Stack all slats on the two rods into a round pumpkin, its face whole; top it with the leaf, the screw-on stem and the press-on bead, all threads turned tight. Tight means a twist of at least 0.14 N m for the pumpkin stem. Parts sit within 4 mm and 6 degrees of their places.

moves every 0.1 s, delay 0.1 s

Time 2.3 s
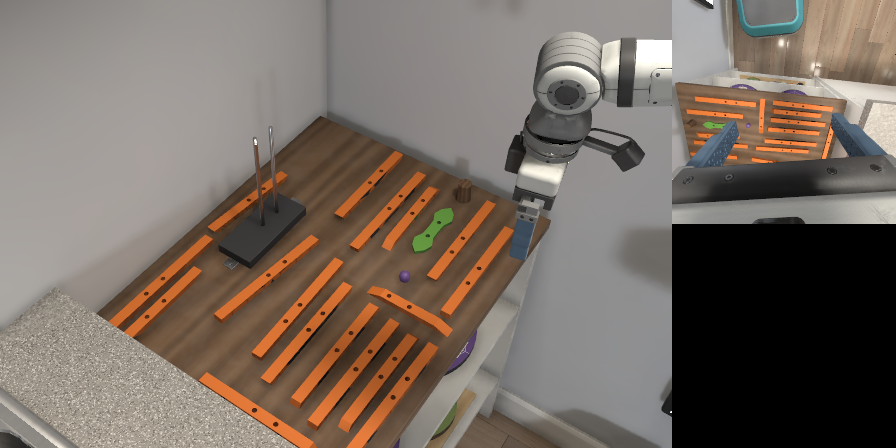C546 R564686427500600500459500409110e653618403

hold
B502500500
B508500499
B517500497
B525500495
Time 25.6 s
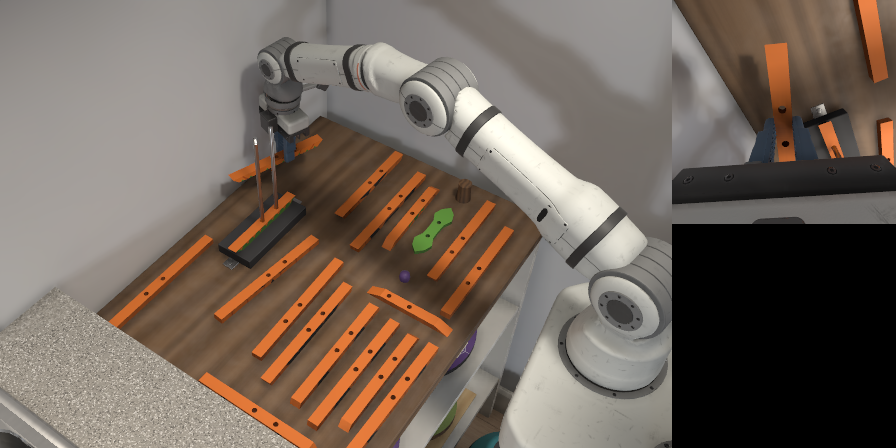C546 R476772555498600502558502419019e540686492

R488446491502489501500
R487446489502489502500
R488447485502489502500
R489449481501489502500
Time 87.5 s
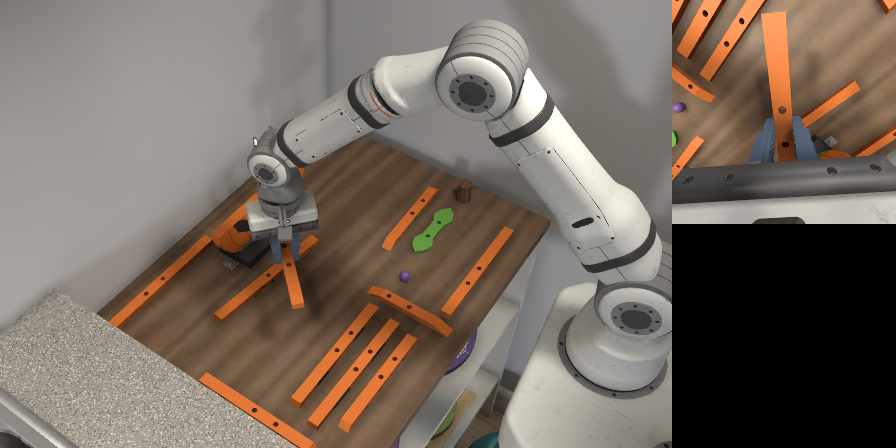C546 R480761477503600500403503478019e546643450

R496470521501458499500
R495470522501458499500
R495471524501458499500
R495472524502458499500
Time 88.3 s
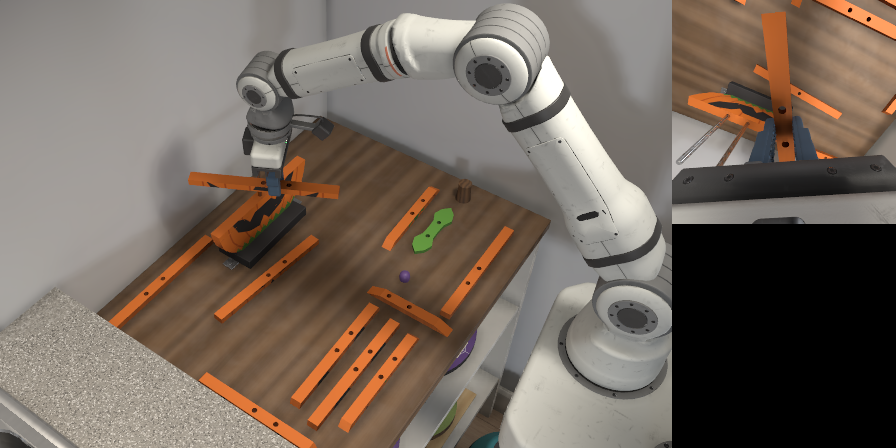C546 R475736497500600507495507400019e551640454

R493477528502458500500
R493478529501458501500
R492479531501458501500
R492482533501461501500
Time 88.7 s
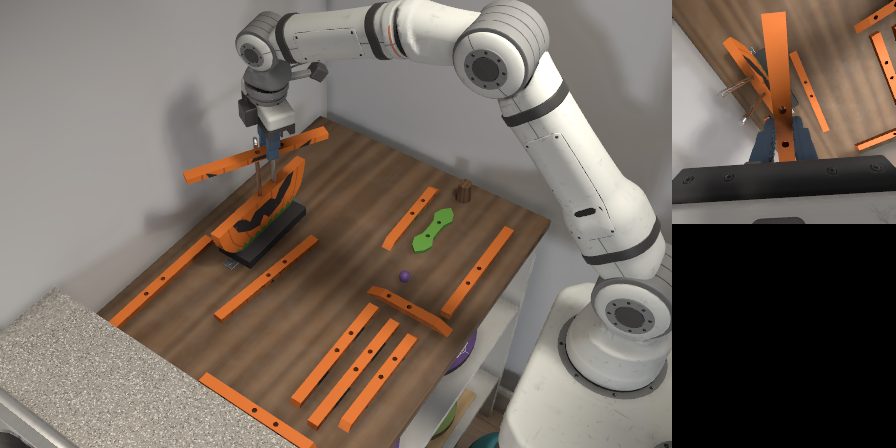C546 R472726509495600507552509415019e552641459

R492489534501469501500
R493497533501479501500
R495507524501489500500
R497513512
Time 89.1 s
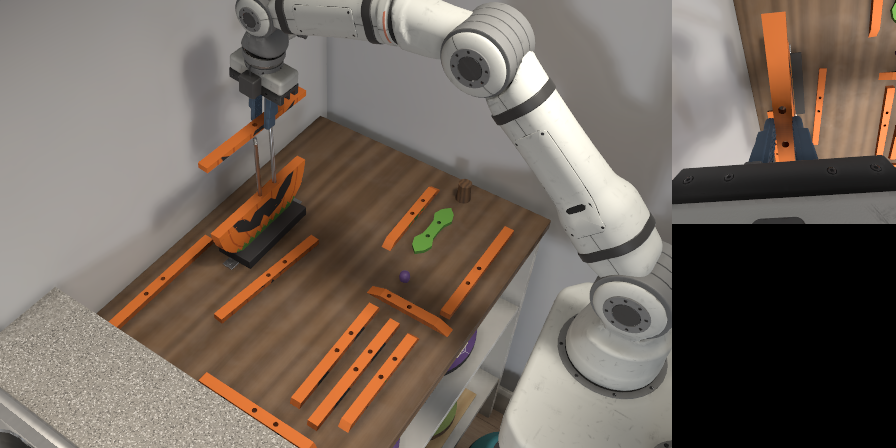C546 R469722523492599506581510442019e550647466

R499511504
hold
hold
hold
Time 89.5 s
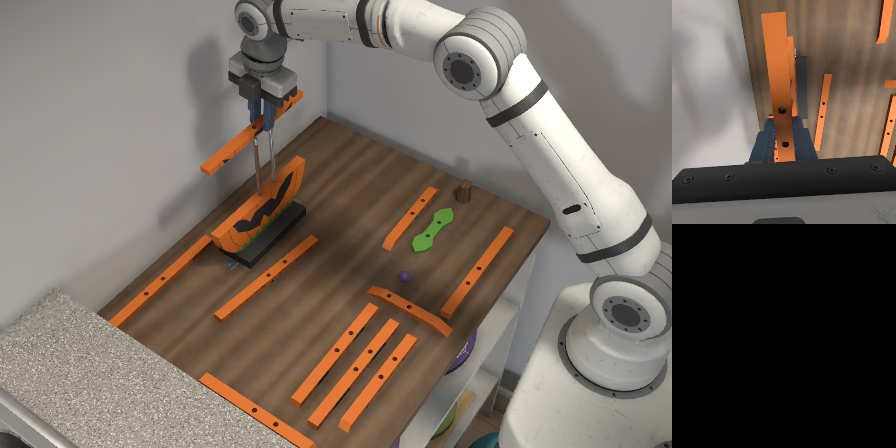C546 R468726525492599506582510443019e548650469

R500504499500500501500
R500508499
R500511499
R500511500
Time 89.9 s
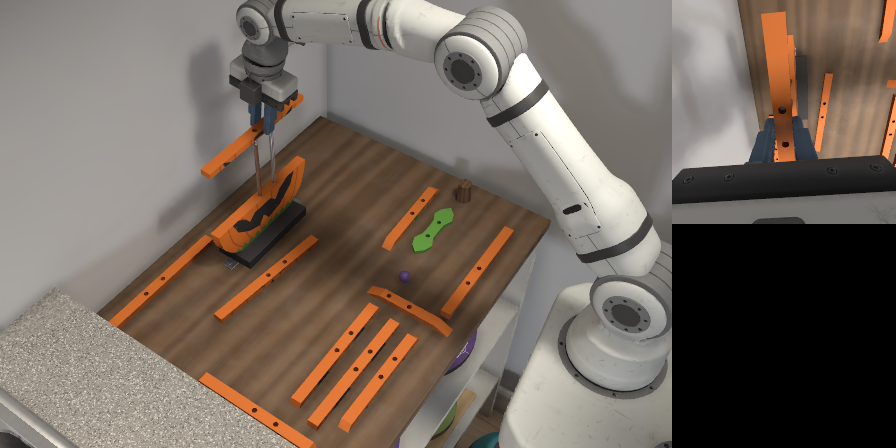C546 R468728525491599506582511443019e548649468

R501509500
R502507499
R502505499
R502506499499500498500
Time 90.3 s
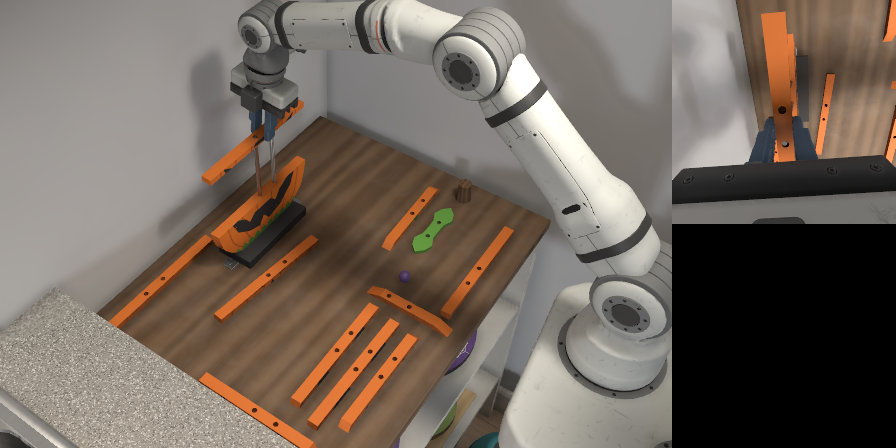C546 R468732525490599507581512443019e548650469

R501509499496499494500
R501512499495499490500
R501510500503500487500
R501505500514501486500
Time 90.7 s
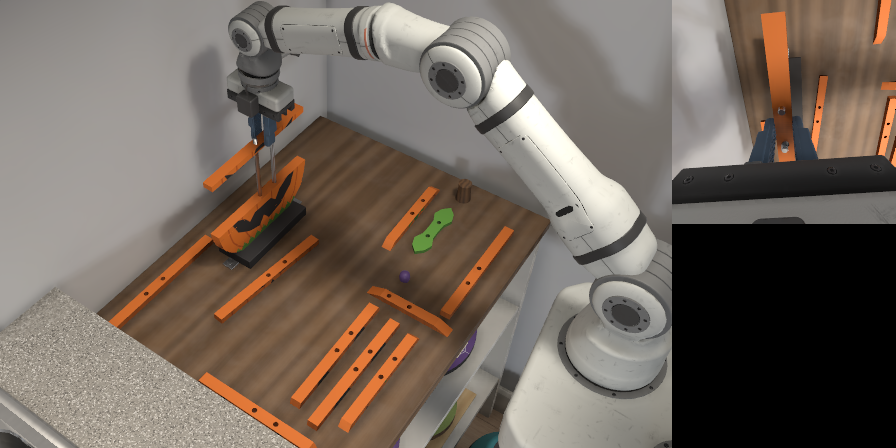C546 R469736525500600502582501443019e544655471

R501500500520500485500
R501499501521500485500
R501499500521500485500
R500499500521500485500
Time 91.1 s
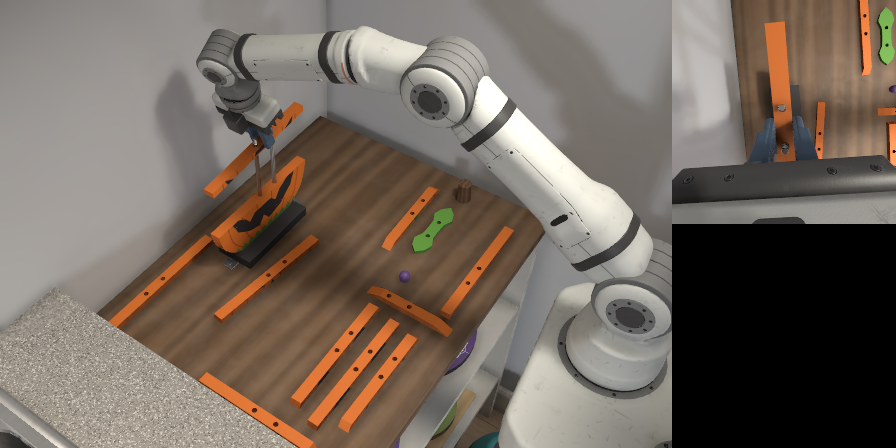C546 R469736525521593530582500443019e537659465

R500499500521500485500
R500499500521500485500
R500499500521500485500
R500499500519500487500
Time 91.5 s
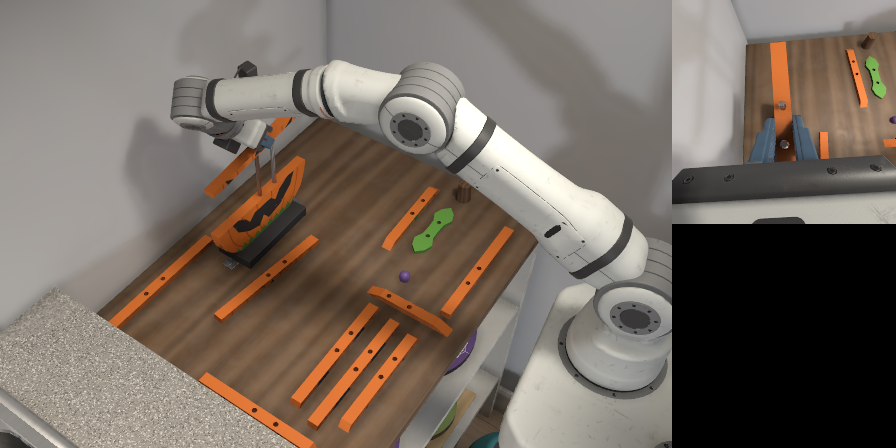C546 R469735525539574555582500443019e530665459

R500502500509500494500
R500508500499500501500
R500522500495500503500
R500532500
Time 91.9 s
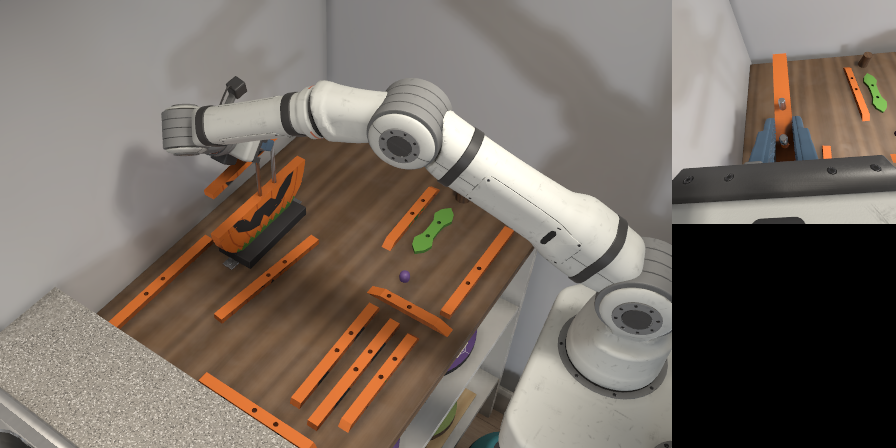C546 R469738525543566562582500443019e526670457

R500538500
R500539500
R500539500
R501536500
